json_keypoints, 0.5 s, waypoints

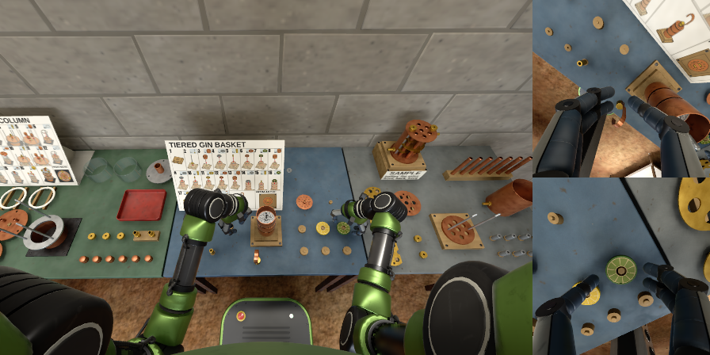R 428 -299 47, -1 -1 -100, -49 -87 2, 61, tips 0 -40 146, 12 38 147, -12 38 146. L 387 96 162, -3 2 -100, 62 -79 -4, 18, tips 0 18 145, 12 -17 147, -12 -17 147. Base. Head 0 58. Camera 101 0 912, 53 0 -85, 0 -100 0
{"right": {"points": [429.2, -297.8, 167.2, 447.9, -264.2, 46.6, 408.4, -334.4, 47.9], "thumb": [0.0, -39.7, 145.6], "index": [11.5, 38.2, 146.5], "middle": [-11.5, 37.6, 146.1]}, "left": {"points": [390.7, 93.1, 281.7, 399.0, 80.9, 161.1, 375.4, 111.0, 162.5], "thumb": [0.0, 18.1, 145.2], "index": [11.5, -17.3, 147.1], "middle": [-11.5, -17.5, 146.9]}, "base": [0.0, 0.0, 0.000], "head": [-0.001, 1.013]}

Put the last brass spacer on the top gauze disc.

{"right": {"points": [429.6, -298.0, 167.0, 448.4, -264.4, 46.4, 408.8, -334.7, 47.7], "thumb": [0.0, -39.3, 144.9], "index": [11.5, 38.6, 146.6], "middle": [-11.5, 38.0, 146.2]}, "left": {"points": [344.1, 192.4, 175.5, 353.7, 184.6, 54.6, 324.2, 208.9, 56.7], "thumb": [0.0, 18.0, 145.2], "index": [11.5, -15.8, 146.6], "middle": [-11.5, -16.0, 146.4]}, "base": [0.1, -0.1, 0.000]}
